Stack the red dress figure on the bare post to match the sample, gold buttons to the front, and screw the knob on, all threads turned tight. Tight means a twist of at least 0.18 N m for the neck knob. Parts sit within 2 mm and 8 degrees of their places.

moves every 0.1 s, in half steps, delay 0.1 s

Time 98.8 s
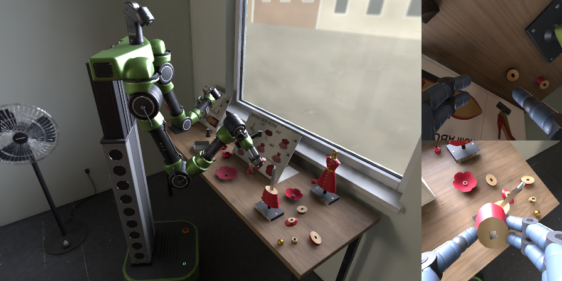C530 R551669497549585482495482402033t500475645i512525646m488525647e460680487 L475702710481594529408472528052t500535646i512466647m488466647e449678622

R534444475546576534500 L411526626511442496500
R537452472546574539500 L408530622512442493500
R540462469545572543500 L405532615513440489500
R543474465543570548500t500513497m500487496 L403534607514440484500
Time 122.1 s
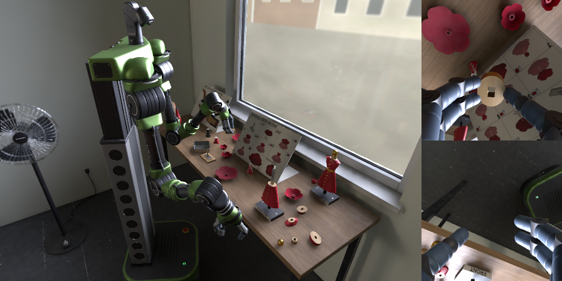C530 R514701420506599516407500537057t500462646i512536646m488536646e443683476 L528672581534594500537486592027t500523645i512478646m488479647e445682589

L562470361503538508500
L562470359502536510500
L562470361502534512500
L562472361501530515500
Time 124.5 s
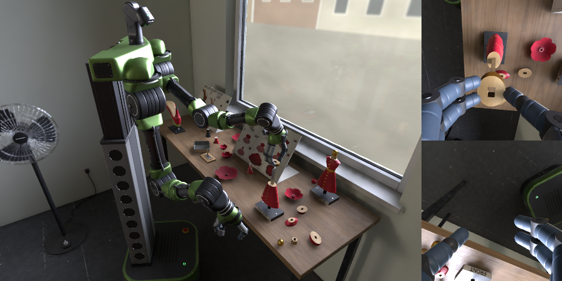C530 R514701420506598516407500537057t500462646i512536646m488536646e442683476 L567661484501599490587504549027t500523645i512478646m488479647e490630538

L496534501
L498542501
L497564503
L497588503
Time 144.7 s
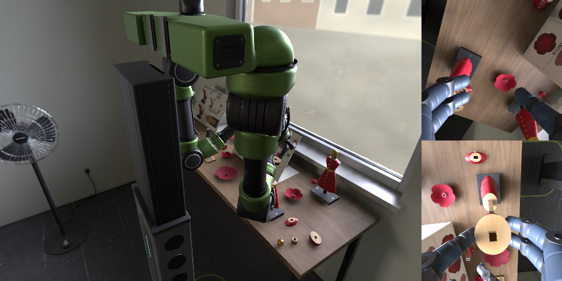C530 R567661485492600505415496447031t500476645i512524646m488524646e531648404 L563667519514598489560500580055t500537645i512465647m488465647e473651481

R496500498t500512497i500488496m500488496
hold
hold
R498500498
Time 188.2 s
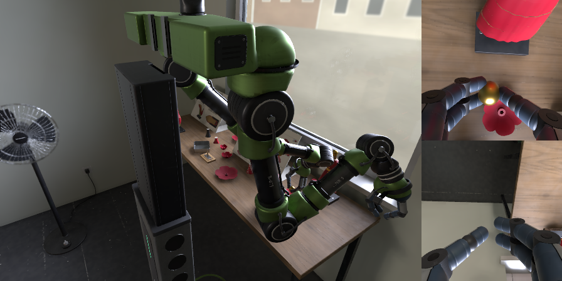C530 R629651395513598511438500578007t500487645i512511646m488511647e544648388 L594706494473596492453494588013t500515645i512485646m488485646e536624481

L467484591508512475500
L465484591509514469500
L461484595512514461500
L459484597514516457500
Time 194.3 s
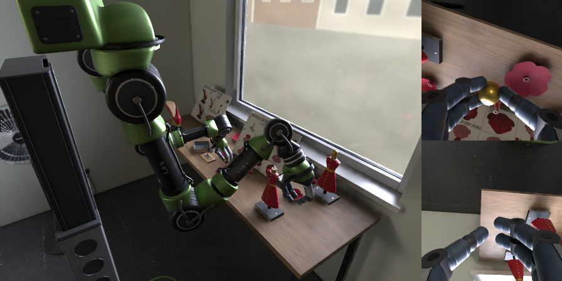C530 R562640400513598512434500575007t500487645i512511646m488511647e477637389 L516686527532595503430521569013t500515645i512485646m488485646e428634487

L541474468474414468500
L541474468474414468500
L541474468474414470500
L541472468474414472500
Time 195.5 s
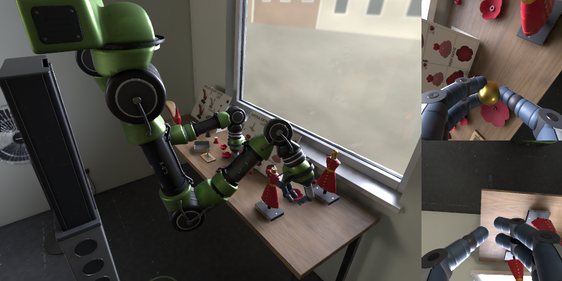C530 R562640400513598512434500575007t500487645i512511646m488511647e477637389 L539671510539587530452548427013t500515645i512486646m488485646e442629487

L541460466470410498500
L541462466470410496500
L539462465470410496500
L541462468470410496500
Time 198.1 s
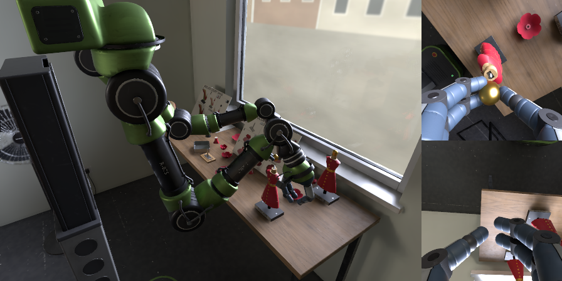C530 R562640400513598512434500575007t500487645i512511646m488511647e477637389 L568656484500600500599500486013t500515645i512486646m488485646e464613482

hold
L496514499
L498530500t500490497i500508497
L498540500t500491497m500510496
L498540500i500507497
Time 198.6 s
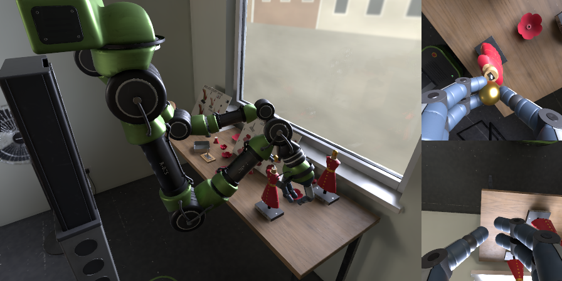C530 R562640400513598512434500575007t500487645i512511646m488511647e477637389 L568658484500600500599500486013t500515645i512486646m488485646e464614482

L496534501t500491497m500509496
L496528501t500492497i500506497
L496520501i500506498
L498516500500502500500m500508497
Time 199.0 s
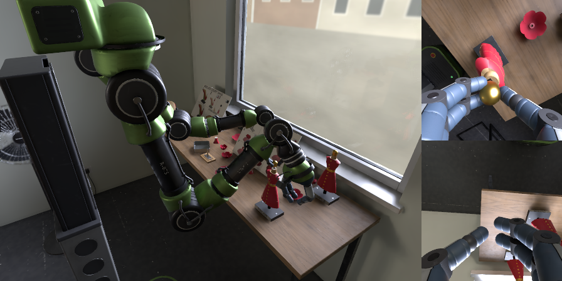C530 R562640400513598512434500575007t500487645i512511646m488511647e477637389 L568664484500600500599500486013t500516645i512486646m488485646e464614482

L498510500500516500500
L498506500500530500500
L496502499500542498500
L496500499500546500500
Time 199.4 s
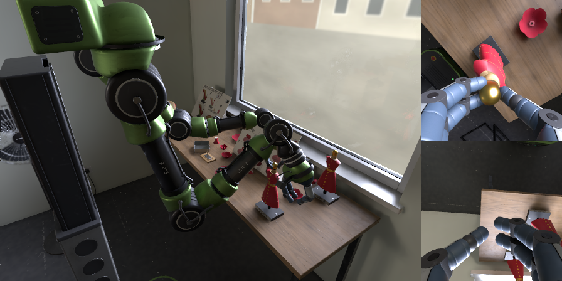C530 R562640400513598512434500575007t500487645i512511646m488511647e477637389 L568667484500600500598500479013t500515645i512485646m488485646e464614482

L496496499500544500500i500506498
L496492499500538500500
L496490499498526500500
hold
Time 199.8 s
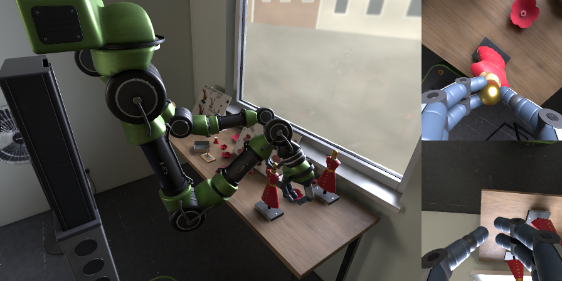C530 R562640400513598512434500575007t500487645i512511646m488511647e477637389 L568667484500600500589500455013t500516645i512485646m488485646e465612484

hold
hold
hold
L496492497505534507500
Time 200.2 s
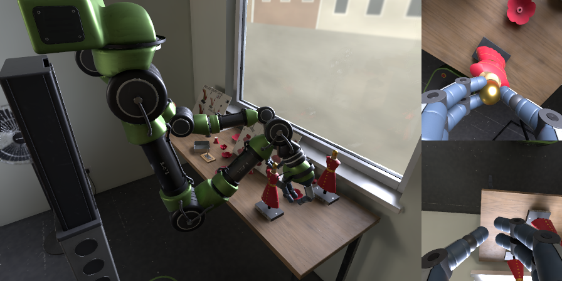C530 R562640400513598512434500575007t500487645i512511646m488511647e477637389 L568666484500600500586500450013t500516645i512485646m488485646e466612484

L497492495512570514500
L497492495520606517500
L495494493526624518500
L493494493530634514500
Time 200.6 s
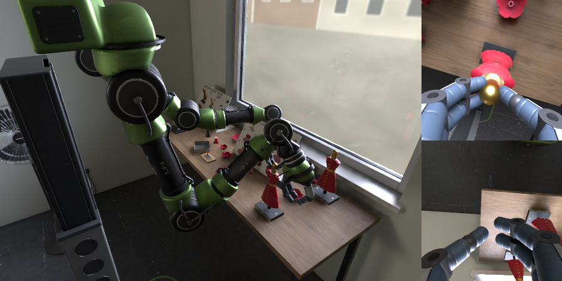C530 R562640400513598512434500575007t500487645i512511646m488511647e477637389 L568666484494599509559511420013t500516645i512485646m488485646e472604485

L491492495531638511500
L488492496526640504500
L488492500516640500500
L488492502508640499500
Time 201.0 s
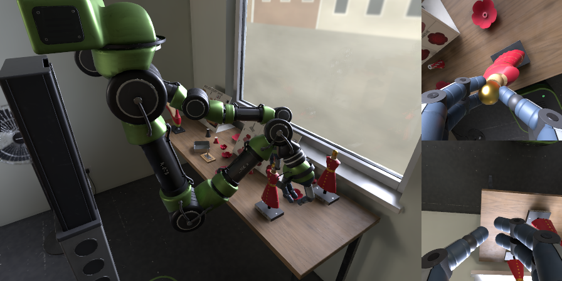C530 R562640400513598512434500575007t500487645i512511646m488511647e477637389 L567667483505596527483528405014t500515645i512485647m488484647e481591482

L489492506504640499500
L489492506502640498500
L491492509502640498500
L493492509502640498500
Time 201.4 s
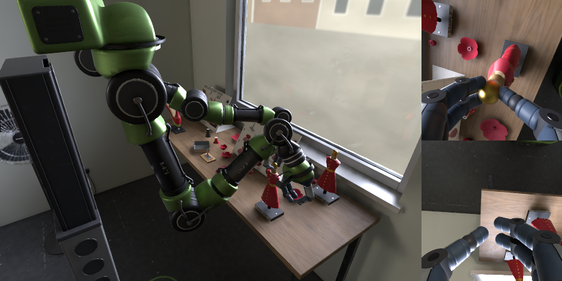C530 R562640400513598512434500575007t500487645i512511646m488511647e477637389 L566667484525595515420530448014t500515645i512484647m488484647e481593481

L495490509502640498500
L497490510502640498500t500493498i500508497m500510496
L499490508502640498500
L501490508502640498500
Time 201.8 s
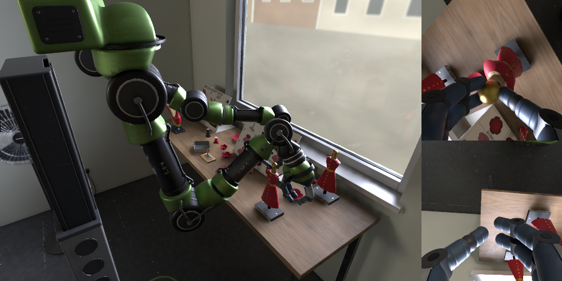C530 R562640400513598512434500575007t500487645i512511646m488511647e477637389 L566667485529595491408530524014t500515645i512484647m488484647e480593481

L501492506502640498500
L501492506502640498500
L503492505501640496500
L504492503501640496500
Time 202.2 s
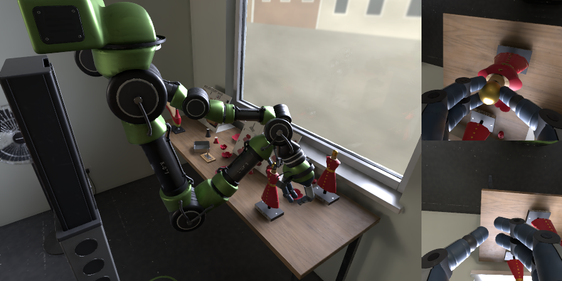C530 R562640400513598512434500575007t500487645i512511646m488511647e477637389 L567667485513595473454530584014t500516645i512485647m488485647e482591481

L504492501498640498500
L504492499498640498500
L504492499498640498500
L503492496499640496500
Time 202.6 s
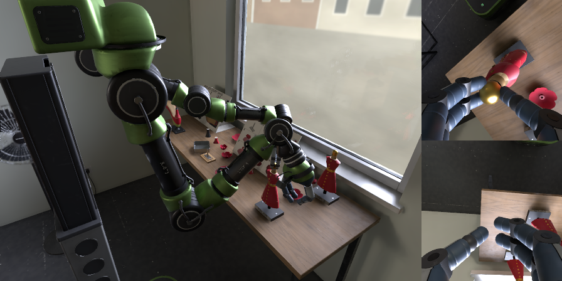C530 R562640400513598512434500575007t500487645i512511646m488511647e477637389 L568667485489595471530531590014t500516645i512485647m488485647e483589481

L501490494499638496500
L501490494498628498500
L499490496498612498500
L498490498498576498500
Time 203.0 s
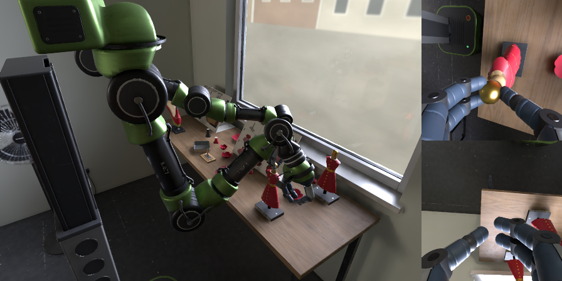C530 R562640400513598512434500575007t500487645i512511646m488511647e477637389 L568667485472595487585530542014t500516645i512485647m488485647e483589481

hold
hold
hold
hold
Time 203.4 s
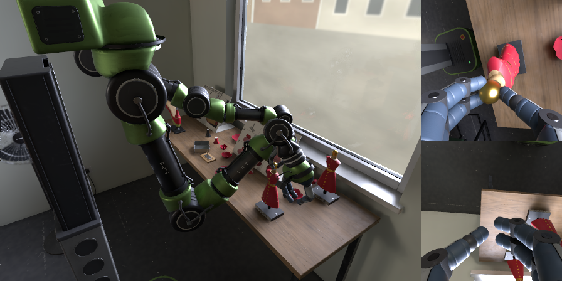C530 R562640400513598512434500575007t500487645i512511646m488511647e477637389 L568667485471596494594529520014t500516645i512485647m488485647e483589481

L496492499t500495499i500506497m500507497
Lt500498500i500502499m500503499
Lt500501500i500499500m500499500
Lt500503500i500498500m500498500
Lt500504500i500498500m500497500
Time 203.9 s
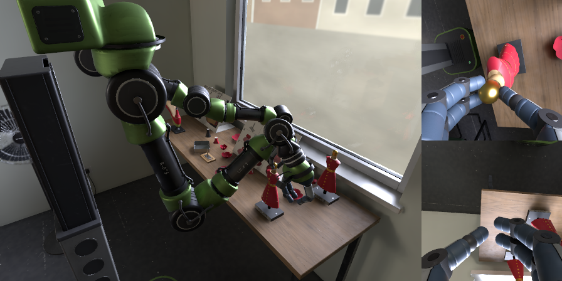C530 R562640400513598512434500575007t500487645i512511646m488511647e477637389 L568667485471596494594529519016t500516646i512483647m488483648e483589481

Lt500505500i500497499m500497499
Lt500507500i500494499m500493499
Lt500506500m500494499
R498498502 Li500496499m500496499
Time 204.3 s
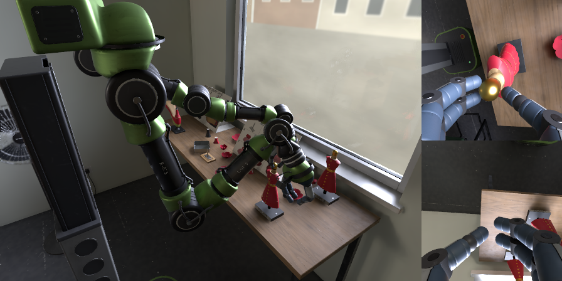C530 R562640400513598512434500575007t500487645i512511646m488511647e477637389 L569666484471596494594529520026t500521645i512478647m488479647e483588481

Li500499500m500499500
L492498503500494502500
L492498503500466502500i500501500m500501500
L491498505500432500500
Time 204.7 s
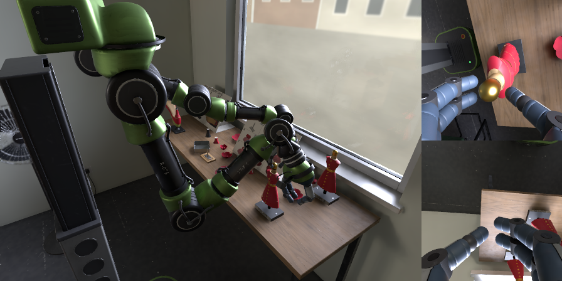C530 R562640400513598512434500575007t500487645i512511646m488511647e477637389 L569666485471595493593530520034t500525646i512475647m488475647e484588481

L489498505500396500500
L489498506500376500500
L489498506500364500500
L487498504502362500500
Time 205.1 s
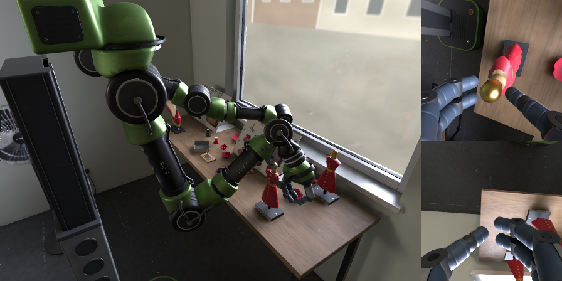C530 R562640400513598512434500575007t500487645i512511646m488511647e477637389 L568666485477595479571531563033t500525646i512475647m488475647e483588481

L488496502502360500500
L488496500502360500500
L486498500502360500500
L488498500502360500500
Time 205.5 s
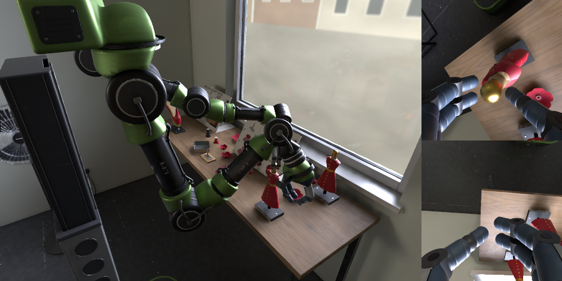C530 R562640400513598512434500575007t500487645i512511646m488511647e477637389 L567666485499595469503531595033t500525646i512475647m488475647e482590482

L488496498502360500500
L488496496500360500500
L488498496500360500500
L491498495500360500500
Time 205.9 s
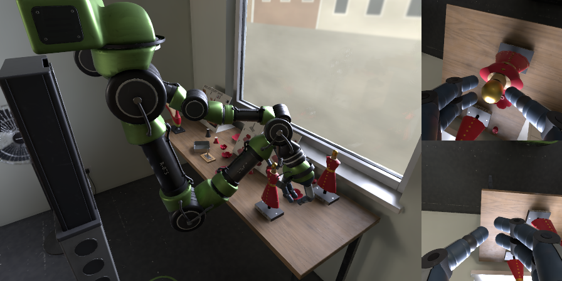C530 R562640400513598512434500575007t500487645i512511646m488511647e477637389 L567666485522595479432530567033t500525646i512475647m488475647e481593481

L493496495500360502500
L493496495498360502500
L495496495498360500500
L497498495500360500500
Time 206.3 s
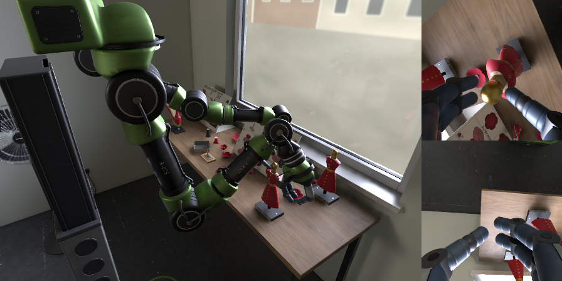C530 R562640400513598512434500575007t500487645i512511646m488511647e477637389 L567666484530595502405530495033t500525646i512475647m488475647e481593481

L499498496500360500500
L499496496498360500500
L499498496498360500500
L500498498498360500500
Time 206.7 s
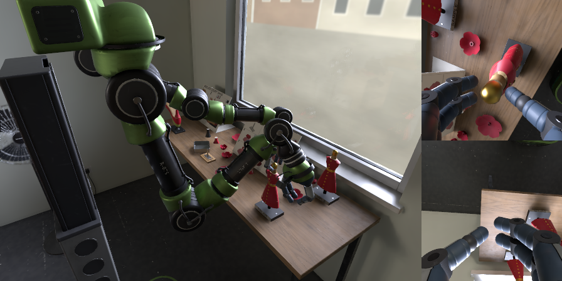C530 R562640400513598512434500575007t500487645i512511646m488511647e477637389 L567666484519595524439531427033t500525646i512475647m488475647e481591480

L502498500500360500500
L502498500500360500500
L502498502500360498500
L502496502500362498500t500498500i500503500m500503500
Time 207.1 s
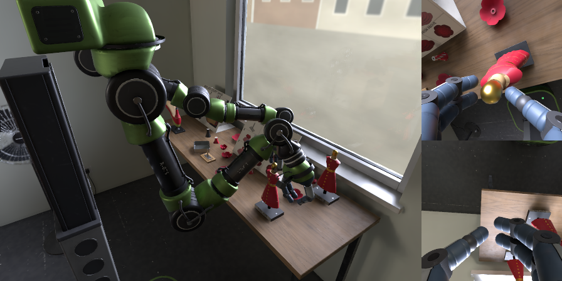C530 R562640400513598512434500575007t500487645i512511646m488511647e477637389 L567666484495595531512531406033t500525646i512475647m488475647e483588481

L501496504500372498500t500496499
L501496504498388498500t500497500i500503500m500503500
L498498502498426498500t500490500i500510500m500510500
L496498499500462498500t500498500i500502500m500502500
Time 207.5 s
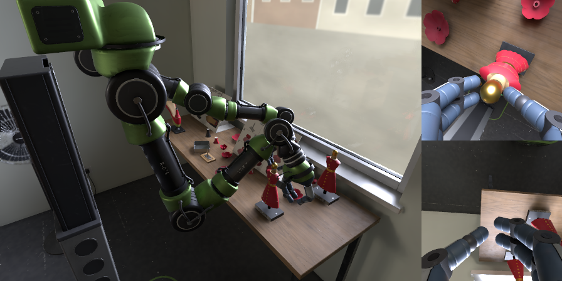C530 R562640400513598512434500575007t500487645i512511646m488511647e477637389 L568666484475595519574531440028t500523645i512478647m488478647e484586481

Lt500494498i500505498m500505498
Lt500494497i500505498m500506498
L494498499500500498500t500493497i500506498m500507498
Lt500493498i500507498m500507498
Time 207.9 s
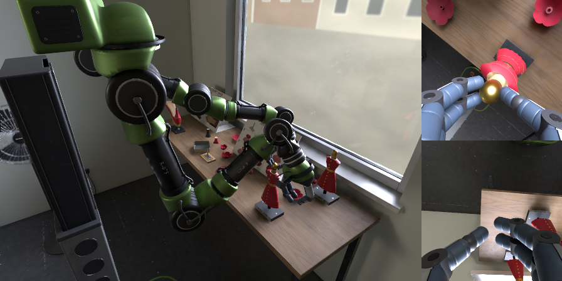C530 R562640400513598512434500575007t500487645i512511646m488511647e477637389 L568666484473595515583531453018t500517644i512482646m488482646e484587481

Lm500507498
hold
Lm500507498
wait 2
L494496499500534500500
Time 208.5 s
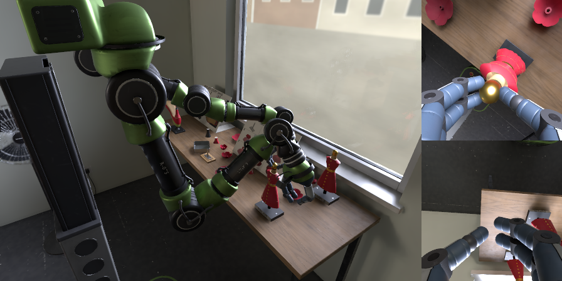C530 R562640400513598512434500575007t500487645i512511646m488511647e477637389 L568666484474595515583530453017t500516644i512482646m488482646e483588481

L492496497500570500500
L490496497500606500500
L488496496500626500500
L488496496500636500500
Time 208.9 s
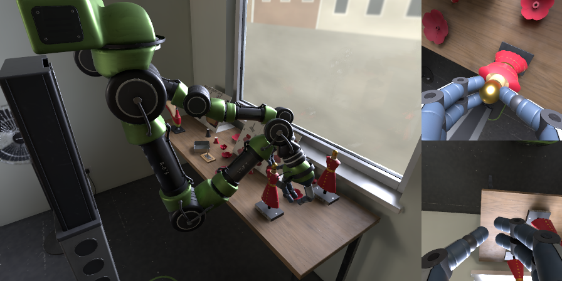C530 R562640400513598512434500575007t500487645i512511646m488511647e477637389 L568666484480595523564530430017t500516644i512483646m488483646e483589481

L486498498498640500500
L486496500498640502500
L486496502500640502500
L488496502500640502500
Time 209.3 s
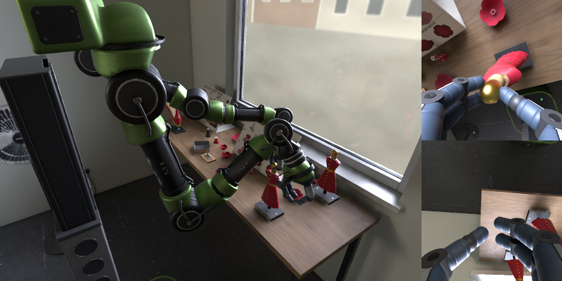C530 R562640400513598512434500575007t500487645i512511646m488511647e477637389 L567666484503595530494530405016t500516644i512483646m488483646e482591481

L487498504500640500500
L489498506500640502500
L489496506500640502500
L491496509500640502500
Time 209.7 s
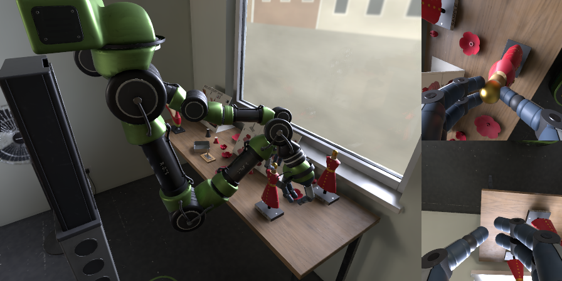C530 R562640400513598512434500575007t500487645i512511646m488511647e477637389 L567666484524595519426531440016t500517644i512483646m488483646e481593481

L493496509500640500500
L495496509500640500500
L497496508502640500500
L499496508502640500500
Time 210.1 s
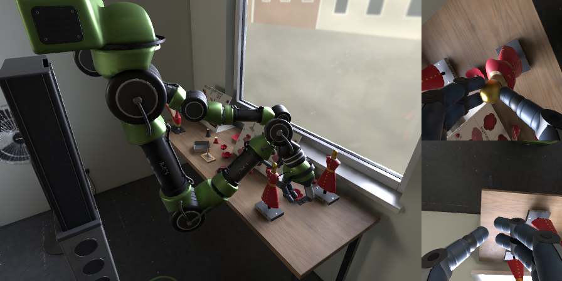C530 R562640400513598512434500575007t500487645i512511646m488511647e477637389 L566666485530595495406531514016t500517644i512483646m488483646e480593481

L499496506502640500500
L501496506500640500500
L501496504500640500500
L503496505500640498500
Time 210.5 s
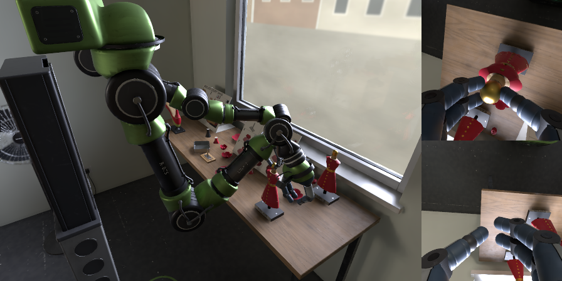C530 R562640400513598512434500575007t500487645i512511646m488511647e477637389 L567666485517595475446530578016t500517645i512483646m488484646e482591481

L504496503500640498500
L504496501500640498500
L504496499500640498500
L503496496500640498500
